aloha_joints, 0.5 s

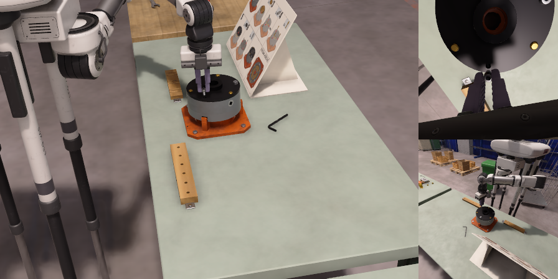R joints -78 108 79 135 69 85 -149, 562 40 150, 0 0 -100, 100 1 0, 11. Torso joints 674. Base. Camera 661 -1490 976, -5 83 -55, 100 2 -6
[-1.366, 1.881, 1.372, 2.358, 1.212, 1.487, -2.592, 0.10, 0.674, 0.000, 0.000, 0.000]

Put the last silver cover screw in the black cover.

[-1.380, 1.882, 1.386, 2.360, 1.224, 1.474, -2.614, 0.00, 0.675, 0.000, 0.000, 0.000]
